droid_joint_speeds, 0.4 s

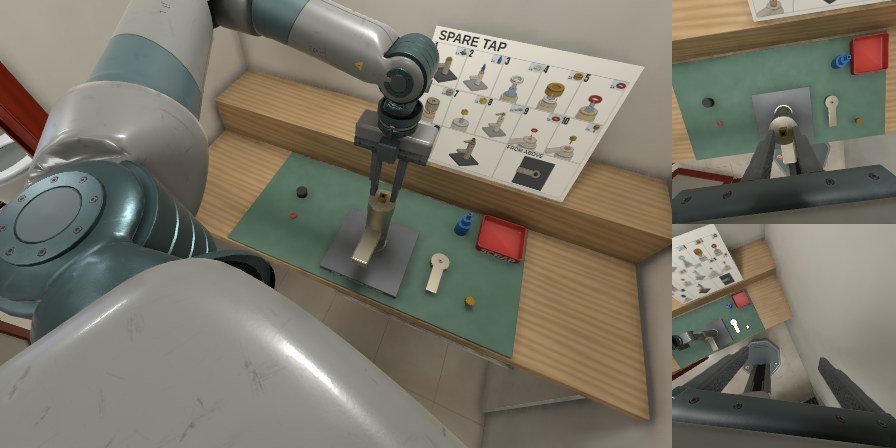R joints 164 18 -129 77 -33 109 -127, 463 -182 776, 4 -13 -99, -22 -97 12, 128. L joints 98 55 -106 128 -92 79 -88, 472 269 228, 0 0 -100, 34 -94 0, 32. Torso joints 856. Base. Head 44 56. Camera 106 51 719, 40 39 -83, 70 -72 0

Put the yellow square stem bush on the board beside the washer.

[0.00, 0.00, 0.00, 0.00, 0.00, 0.00, 0.00, 0.00, -0.04, -0.01, -0.01, -0.01, -0.05, -0.02, 0.00, 0.75, 0.000, 0.000, 0.000, 0.000, 0.00, 0.00]
